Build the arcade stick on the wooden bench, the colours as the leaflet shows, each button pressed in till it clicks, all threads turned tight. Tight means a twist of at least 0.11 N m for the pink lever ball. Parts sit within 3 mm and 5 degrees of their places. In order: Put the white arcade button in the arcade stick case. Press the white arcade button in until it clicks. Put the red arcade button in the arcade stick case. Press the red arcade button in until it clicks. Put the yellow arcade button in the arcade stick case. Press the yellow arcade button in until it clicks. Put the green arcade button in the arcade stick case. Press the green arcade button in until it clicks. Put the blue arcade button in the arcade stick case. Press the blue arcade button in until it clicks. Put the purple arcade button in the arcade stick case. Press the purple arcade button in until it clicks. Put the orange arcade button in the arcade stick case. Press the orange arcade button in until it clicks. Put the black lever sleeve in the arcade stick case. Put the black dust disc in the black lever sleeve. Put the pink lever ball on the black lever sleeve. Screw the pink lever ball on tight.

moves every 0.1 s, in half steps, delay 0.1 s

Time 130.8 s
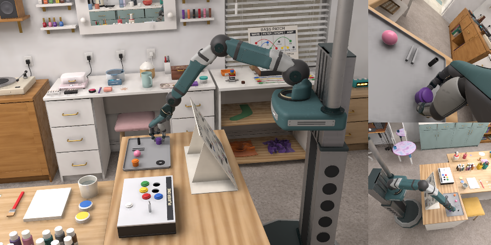C524 R456715689512599497405512529015t516526624i515569625m506543569e535594668

R500476500
R500462500m500500497
R502454499
R500456500m500500497
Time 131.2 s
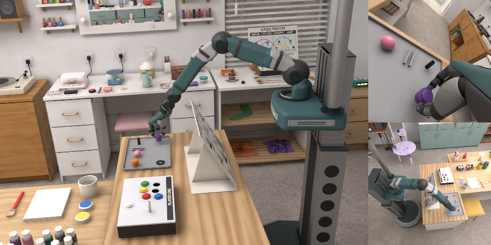C524 R456709689511599497405512529016t515526624i515569625m506543566e536590668

R500466500
R500480500
Rm500501499
hold
